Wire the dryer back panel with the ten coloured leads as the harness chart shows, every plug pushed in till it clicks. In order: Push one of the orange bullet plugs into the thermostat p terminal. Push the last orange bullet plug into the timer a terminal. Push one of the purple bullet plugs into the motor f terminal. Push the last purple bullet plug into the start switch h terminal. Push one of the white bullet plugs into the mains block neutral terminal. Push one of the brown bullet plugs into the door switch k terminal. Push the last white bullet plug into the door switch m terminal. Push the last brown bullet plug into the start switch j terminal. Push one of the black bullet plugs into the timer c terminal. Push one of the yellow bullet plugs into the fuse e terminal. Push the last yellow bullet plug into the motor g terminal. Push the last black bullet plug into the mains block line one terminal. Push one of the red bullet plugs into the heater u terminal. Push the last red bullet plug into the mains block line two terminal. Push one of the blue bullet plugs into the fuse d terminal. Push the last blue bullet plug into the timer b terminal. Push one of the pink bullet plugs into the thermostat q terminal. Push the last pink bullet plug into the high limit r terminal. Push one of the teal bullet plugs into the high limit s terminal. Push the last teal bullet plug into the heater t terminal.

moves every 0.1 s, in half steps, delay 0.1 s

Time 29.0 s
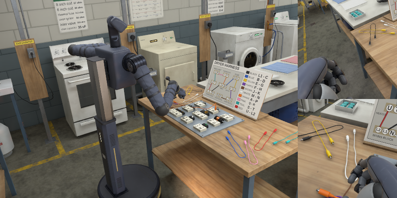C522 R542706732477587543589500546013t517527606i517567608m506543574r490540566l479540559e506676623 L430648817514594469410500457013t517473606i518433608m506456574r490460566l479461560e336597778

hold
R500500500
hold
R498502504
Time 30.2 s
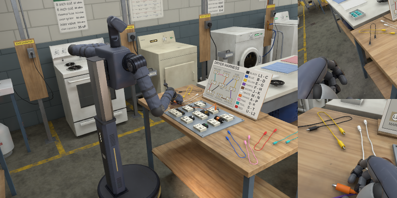C522 R538719742478587544589499545014t517527606i517567608m506543574r490540566l479540559e500681633 L430648817514594469410500457013t517473606i518433608m506456574r490460566l479461560e336597778

R500502500t501505500i501495500
Ri500495500
Ri500495500
Ri500495500
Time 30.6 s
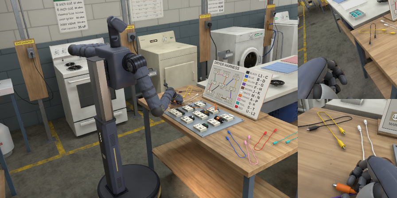C522 R538719742478587544589500545006t518531606i518562608m506543574r490540566l479540559e500681633 L430649817514594469410500457013t517473606i518433608m506456574r490460566l479461560e336597778

Rt500502500i501495500
Rt500503500i501495500
Rt500504500i501495500
Rt500502500i500500499
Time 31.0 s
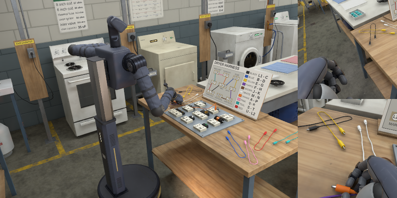C522 R538719742478587544589499545002t518533607i519557609m506543574r490540566l479540559e500681633 L430649817514594469410500457013t517473606i518433608m506456574r490460566l479461560e336597778

Rt500503498i501496497r500500499
Rt500506497i501492496m500500497r500500497l500500498
Rt500509495i501490495
Rm500500497r500500497l500500497
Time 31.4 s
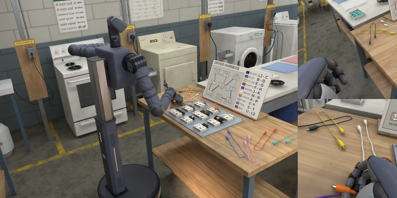C522 R538719742478587544589500545001t518534606i519555608m506543572r490540564l479540558e500681633 L430649817514594469410500457013t517473606i518433608m506456574r490460566l479461560e336597778

Rm500500497r500500497
Rm500500497l501501498
Ri502491496m500500497r500500497l501501498
Rm500500497l500501498
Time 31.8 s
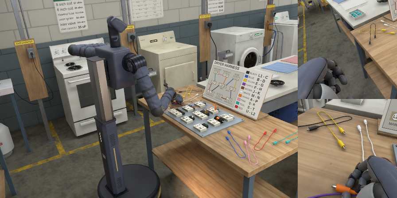C522 R538719742478587544589500545000t518534606i519555608m506543568r490540561l479541555e500681633 L430649817514594469410500457013t517473606i518433608m506456574r490460566l479461560e336597778

Rm500500497r500501497l500500498
hold
Rt501509496m500500497r500501497l500501498
hold
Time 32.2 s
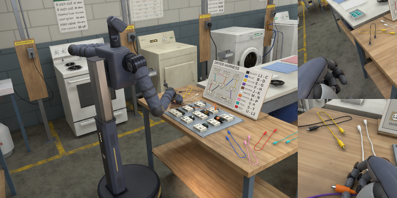C522 R538719742478587544589500545000t518534606i520555608m506543565r490541558l479541553e500681633 L430649817514594469410500457013t517473606i518433608m506456574r490460566l479461560e336597778

hold
R502478499496498498500m500502499r499501499l500500499
R505454494488494494500t501515492i502486491m500502500
R519440472478488486500t502522486i503480485r500501500
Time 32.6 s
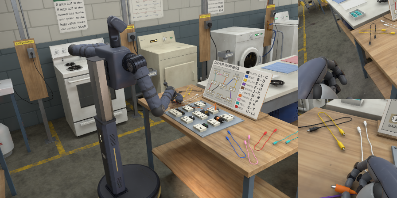C522 R538714741479589540588499547001t518534607i519555608m506545563r490542556l478542551e502680633 L430649817514594469410500457013t517473606i518433608m506456574r490460566l479461560e336597778

R533440449469484481500t502523485i504479484
R540448436464480477500r500501500
R542456432464480474500t503523485
R541460431466480473500m500500499e557456466
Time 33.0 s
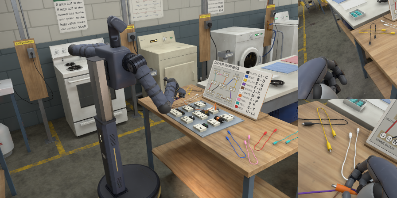C522 R547703727493599514581498559000t518535606i519555608m506545563r490543556l478542551e515673628 L430649817514594469410500457013t517473606i518433608m506456574r490460566l479461560e336597778

R539462430466480473500
R541466431466480470500
R541472431468482469500
R540478429469482468500t503522486i505480485r500500499
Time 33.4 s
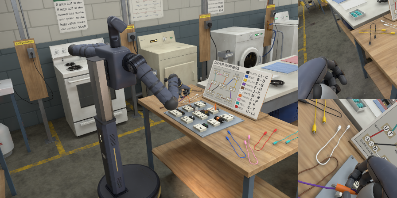C522 R557696711515598490571497570000t518535606i519555608m506545562r490543556l478542551e524663620 L430649817514594469410500457013t517473606i518433608m506456574r490460566l479461560e336597778

R537486429471480467500t502517490i504483489m500500499r500501499l500501499
R537494429473480465500t501513493i503487492r500501498
R539502428473482465500t501511494i503488493
R539504428474482464500r499500500
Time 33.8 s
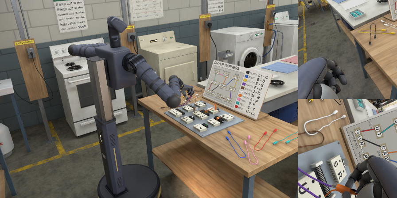C522 R566694695542587474559496581001t518534607i519555608m507545562r490544555l478543550e526654607 L430648817514594469410500457013t517473606i518433608m506456574r490460566l479461560e336597778

R539506428476482463500m500500501r500500501
R541508426479482461500
R541508426482482461500e489444444
R536512430483484463500t501513493l501499501
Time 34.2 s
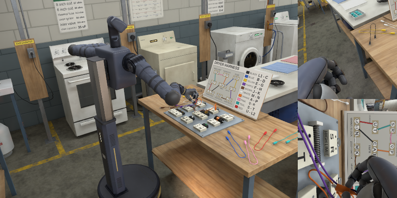C522 R576694679569566469545494589001t518534607i519555608m507545562r490544556l478543550e523643594 L430648817514594469410500457013t517473606i518433608m506456574r490460566l479461560e336597778

R531514441485486466500i503487492
R522522459488488474500t501514493
R512524476492490479500i503486492
R503516490t501515492i503486491
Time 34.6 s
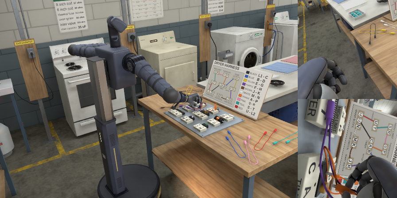C522 R582698669584547471535494593001t518534607i519555608m507545562r490544556l478542551e520640589 L430648817514594469410500457013t517473606i518433608m506456574r490460566l479461560e336597778

hold
Rt501516491i503485490
hold
hold
